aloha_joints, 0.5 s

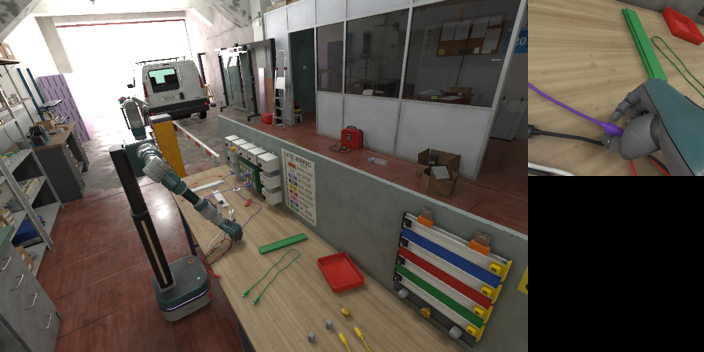R joints 12 99 -70 90 8 -12 127, 330 -618 875, 8 11 -99, 70 -71 -2, 10, tips 15 29 125, 15 66 125, 6 44 75, -10 40 66, -22 39 60. Torso joints 800. Base. Camera 1 -1700 1763, 40 81 -44, 86 -49 -11
[0.213, 1.724, -1.219, 1.568, 0.147, -0.209, 2.209, 0.11, 0.015, 0.029, 0.125, 0.015, 0.066, 0.125, 0.006, 0.044, 0.075, -0.010, 0.040, 0.066, -0.022, 0.039, 0.060, 0.800, 0.000, 0.000, 0.000]

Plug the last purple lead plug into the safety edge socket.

[0.216, 1.722, -1.223, 1.568, 0.142, -0.210, 2.212, 0.00, 0.015, 0.035, 0.124, 0.015, 0.058, 0.126, 0.006, 0.044, 0.075, -0.010, 0.040, 0.066, -0.021, 0.039, 0.059, 0.800, 0.000, 0.000, 0.000]
